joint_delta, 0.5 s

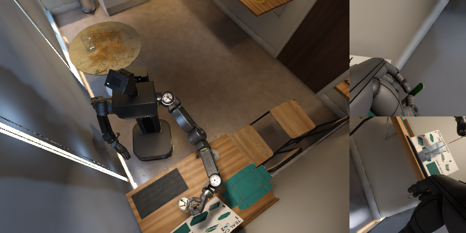R joints -45 24 0 135 -134 34 124, 301 -170 797, 45 4 -89, 56 77 32, 81, tips 13 -10 103, 18 89 104, 3 90 105, -11 90 102, -24 88 86. L joints 75 33 -38 40 117 -61 15, 720 236 1171, 3 -97 -23, -100 -2 -3, 1, tips 15 -28 90, 16 -46 92, 5 -37 56, -9 -35 50, -18 -34 45. Torso joints 725. Base. Camera 676 181 2205, -42 5 -91, 13 99 0

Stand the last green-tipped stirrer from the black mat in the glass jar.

L484508479485543518490499t501496498i500503498m500500500r500500500l500500500 B500500500
